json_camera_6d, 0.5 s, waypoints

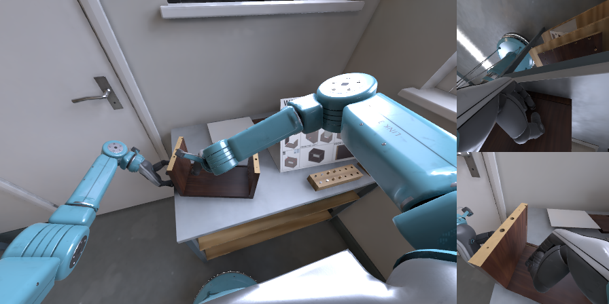R -124 72 543, -54 66 53, 10 -57 81, 0, tips 21 44 80, 17 48 125, 6 43 74. L -193 77 602, 91 -16 39, -13 -99 -11, 9, tips 17 -30 106, 18 -64 108, 6 -43 74. Base. Head -16 48. Camera 1331, 0 -67 -74
{"right": {"position": [-0.124, 0.072, 0.543], "rotation": [-0.838, -0.489, -0.242, 0.100, -0.574, 0.813], "gripper": 0.000, "thumb": [0.021, 0.044, 0.080], "index": [0.017, 0.048, 0.125], "middle": [0.006, 0.043, 0.074]}, "left": {"position": [-0.193, 0.077, 0.602], "rotation": [-0.399, -0.047, 0.916, -0.129, -0.986, -0.107], "gripper": 0.009, "thumb": [0.017, -0.030, 0.106], "index": [0.018, -0.064, 0.108], "middle": [0.006, -0.043, 0.074]}, "base": [0.000, 0.000, 0.000], "head": [-0.279, 0.836]}

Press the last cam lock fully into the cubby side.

{"right": {"position": [-0.145, 0.089, 0.605], "rotation": [-0.818, -0.493, -0.298, 0.102, -0.633, 0.768], "gripper": 0.000, "thumb": [0.021, 0.045, 0.080], "index": [0.017, 0.048, 0.125], "middle": [0.006, 0.043, 0.074]}, "left": {"position": [-0.186, 0.076, 0.601], "rotation": [-0.400, -0.046, 0.915, -0.136, -0.985, -0.109], "gripper": 0.009, "thumb": [0.017, -0.030, 0.106], "index": [0.018, -0.064, 0.108], "middle": [0.006, -0.044, 0.075]}, "base": [0.000, 0.000, 0.000], "head": [-0.281, 0.835]}
